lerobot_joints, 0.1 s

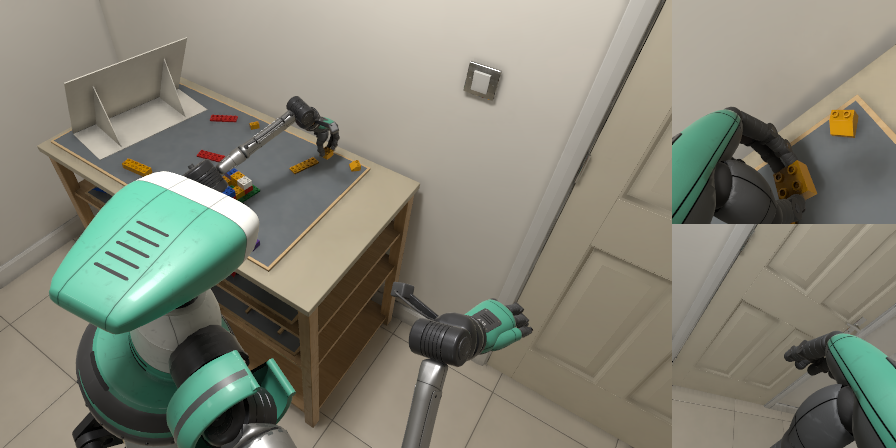R joints 136 92 -84 122 -96 79 -149, 470 -357 329, 27 0 -96, 96 1 27, 96, tips 15 -12 123, 21 106 124, 4 106 125, -13 107 122, -28 104 102. L joints 76 41 -33 56 40 -72 17, 710 457 91, 0 0 -100, -94 -33 0, 26, tips 14 -25 124, 24 -66 126, 7 -67 125, -10 -41 57, -21 -41 52. Torso joints 174. Base. Camera 0 -565 1071, 41 55 -73, 82 -58 2
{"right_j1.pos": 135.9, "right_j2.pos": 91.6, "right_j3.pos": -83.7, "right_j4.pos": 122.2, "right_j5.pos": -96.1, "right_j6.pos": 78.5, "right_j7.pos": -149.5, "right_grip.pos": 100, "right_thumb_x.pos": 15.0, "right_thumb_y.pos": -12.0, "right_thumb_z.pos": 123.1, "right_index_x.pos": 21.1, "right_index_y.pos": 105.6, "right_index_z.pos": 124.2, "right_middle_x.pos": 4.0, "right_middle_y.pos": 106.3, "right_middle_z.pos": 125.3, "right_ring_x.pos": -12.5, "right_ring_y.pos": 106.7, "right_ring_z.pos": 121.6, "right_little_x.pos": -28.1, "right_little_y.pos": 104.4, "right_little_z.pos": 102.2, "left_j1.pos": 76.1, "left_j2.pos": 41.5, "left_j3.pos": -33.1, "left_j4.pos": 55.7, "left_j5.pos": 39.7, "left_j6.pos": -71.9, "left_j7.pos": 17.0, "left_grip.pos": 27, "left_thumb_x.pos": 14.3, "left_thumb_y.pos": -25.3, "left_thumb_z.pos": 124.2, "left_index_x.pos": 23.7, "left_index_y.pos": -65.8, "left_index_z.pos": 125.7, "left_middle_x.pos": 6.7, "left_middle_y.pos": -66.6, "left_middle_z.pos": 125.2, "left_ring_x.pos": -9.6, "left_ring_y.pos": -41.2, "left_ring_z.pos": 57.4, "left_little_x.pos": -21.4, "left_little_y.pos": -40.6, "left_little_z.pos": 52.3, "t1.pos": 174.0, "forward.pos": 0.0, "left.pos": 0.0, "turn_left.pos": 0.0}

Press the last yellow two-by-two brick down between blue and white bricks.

{"right_j1.pos": 135.9, "right_j2.pos": 91.6, "right_j3.pos": -83.6, "right_j4.pos": 122.2, "right_j5.pos": -96.1, "right_j6.pos": 78.6, "right_j7.pos": -149.4, "right_grip.pos": 100, "right_thumb_x.pos": 14.9, "right_thumb_y.pos": -12.0, "right_thumb_z.pos": 123.1, "right_index_x.pos": 21.1, "right_index_y.pos": 105.6, "right_index_z.pos": 124.3, "right_middle_x.pos": 3.9, "right_middle_y.pos": 106.3, "right_middle_z.pos": 125.3, "right_ring_x.pos": -12.6, "right_ring_y.pos": 106.7, "right_ring_z.pos": 121.6, "right_little_x.pos": -28.2, "right_little_y.pos": 104.3, "right_little_z.pos": 102.2, "left_j1.pos": 67.8, "left_j2.pos": 49.8, "left_j3.pos": -29.1, "left_j4.pos": 69.8, "left_j5.pos": 44.0, "left_j6.pos": -75.7, "left_j7.pos": 19.5, "left_grip.pos": 11, "left_thumb_x.pos": 16.8, "left_thumb_y.pos": -50.4, "left_thumb_z.pos": 116.1, "left_index_x.pos": 21.7, "left_index_y.pos": -51.4, "left_index_z.pos": 121.4, "left_middle_x.pos": 5.5, "left_middle_y.pos": -54.0, "left_middle_z.pos": 120.0, "left_ring_x.pos": -10.1, "left_ring_y.pos": -41.7, "left_ring_z.pos": 56.9, "left_little_x.pos": -21.2, "left_little_y.pos": -41.0, "left_little_z.pos": 51.9, "t1.pos": 174.0, "forward.pos": 0.0, "left.pos": 0.0, "turn_left.pos": 0.0}
